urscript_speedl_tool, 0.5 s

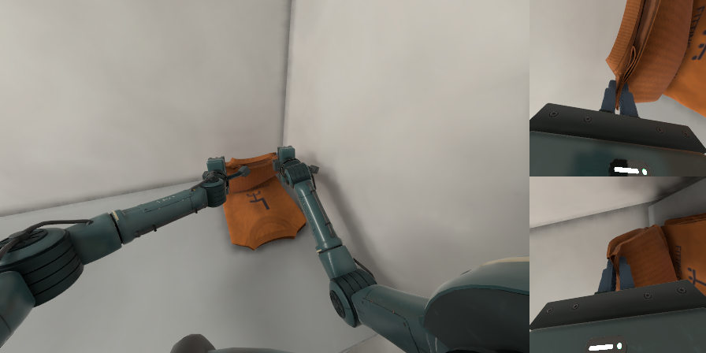R 56 372 637, -17 26 95, 8 96 -25, 8. L -149 373 570, -10 26 96, 9 96 -25, 9. Base. Head -18 36. Camera 578, 0 59 81, 100 0 0

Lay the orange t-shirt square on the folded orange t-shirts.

speedl(in_tool([0.007, 0.063, -0.047, -0.08, -0.02, -0.01]), a=5) # right
rq_move(241) # right
speedl(in_tool([0.012, 0.062, -0.046, -0.08, -0.06, -0.01]), a=5) # left
rq_move(243) # left
set_base([0.000, 0.000, 0.000])
set_head([0.00, 0.00])
